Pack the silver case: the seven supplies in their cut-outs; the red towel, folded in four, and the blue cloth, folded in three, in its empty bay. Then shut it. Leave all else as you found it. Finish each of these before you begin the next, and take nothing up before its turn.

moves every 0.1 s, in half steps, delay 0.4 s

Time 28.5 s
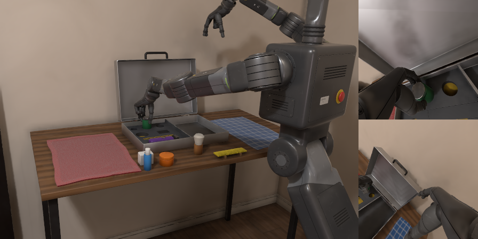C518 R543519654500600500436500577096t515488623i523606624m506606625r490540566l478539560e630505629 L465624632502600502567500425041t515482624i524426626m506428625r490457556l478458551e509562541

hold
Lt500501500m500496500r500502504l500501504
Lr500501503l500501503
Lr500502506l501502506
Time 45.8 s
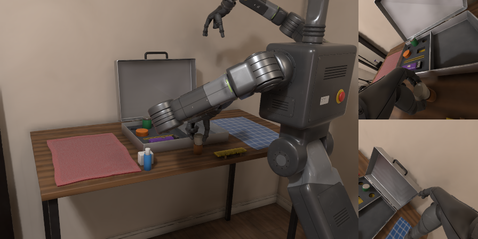C518 R543519654500600500436500577096t515488623i523606624m506606625r490540566l478539560e630505629 L526622573500600501584500446039t515482624i524427625m506431625r490460566l478461560e494578500

Lt501493499i499504499m500504499r500500497l501499497
L501496498t501492499i499505499r500500497l501500497
L501484498t501491499m500504499r500500497l501500498
L500464500t501489498i499506499m500505499r500500497l500500498
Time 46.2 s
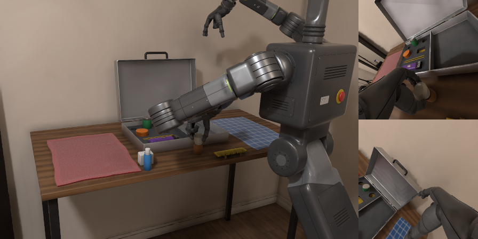C518 R543519654500600500436500577096t515488623i523606624m506606625r490540566l478539560e630505629 L526622573500600501584500446036t515479624i524427626m506430625r490460564l479461558e494578500

L496436509500502500500i499507499r500500497l500500498e489470519
L486418522t501489498m500506499l500500498e485458528
L470418548500506500500r500499498l500499498
L454434569500508500500t501488498
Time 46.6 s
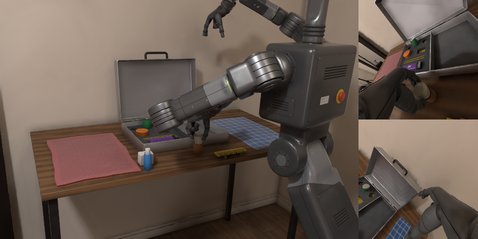C518 R543519654500600500436500577096t515488623i523606624m506606625r490540566l478539560e630505629 L526619573500600501584500446035t515479624i524428625m506431625r490460561l479461555e493577501

L445460585500510500500t501487498i499508499m500506498r499499498
L437480592500510500500t501485497i499508498r499499499l500499499
L435494596500512500500e505478537
L434496598502510501500r500499499l500499499e508478541
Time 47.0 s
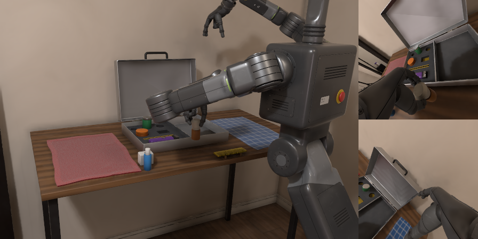C518 R543519654500600500436500577096t515488623i523606624m506606625r490540566l478539560e630505629 L520604582500600500582500443034t515479624i523428626m506432626r491459558l479460552e491569507

L438498595502510501500m500506498r500499499e513480545
L435498596502510501500e517482549
L435498596502512501500e524484554
L434498598503512503500e530482561
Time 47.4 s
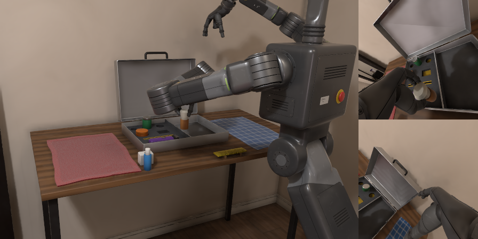C518 R543519654500600500436500577096t515488623i523606624m506606625r490540566l478539560e630505629 L507602601501600499577499437034t515479624i523428625m506432625r490458557l478459551e492564515

L436500594503512503500e537478569
L437504592502510501500e548476574
L444520582502508501500
L457540566502506501500
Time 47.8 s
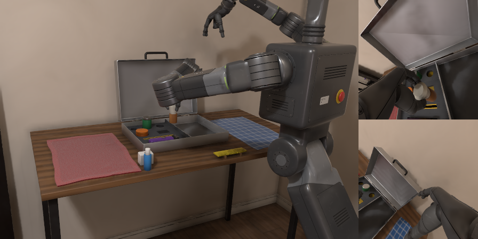C518 R543519654500600500436500577096t515488623i523606624m506606625r490540566l478539560e630505629 L494602621501600499572499431034t515479624i523428625m506432625r490458556l478458551e496560526

L474548539503504503500
L489542515
L496526498
L500510496
